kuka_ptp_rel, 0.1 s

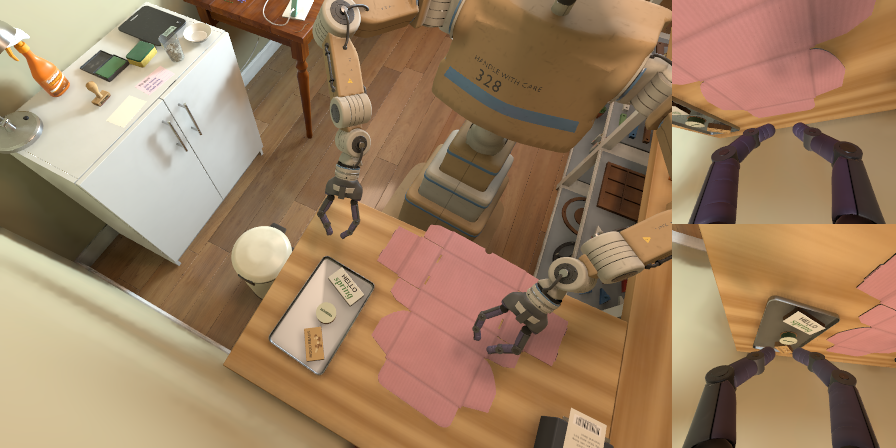R joints 105 30 -123 89 -30 -16 37, 607 -196 889, 64 24 -73, -35 94 0, 19, tips 0 -18 146, 0 18 147. L joints 96 32 -109 76 -36 -13 26, 646 236 887, 65 -19 -73, 27 96 0, 20, tips 0 18 146, 0 -18 147. Torso joints 443. Base. Camera 917 16 1723, -35 -25 -90, -56 83 -1

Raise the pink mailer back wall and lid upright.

R: PTP_REL {A1 -0.05, A2 0.04, A3 -0.01, A4 -0.08, A5 0.07, A6 0.08, A7 -0.08}
R: GRIP(20.0)
L: PTP_REL {A1 -0.01, A2 -0.11, A3 0.00, A4 -0.11, A5 -0.04, A6 0.02, A7 0.02}
L: GRIP(19.2)
SET_base({forward -5.6, left 22.8, turn_left 1.49})
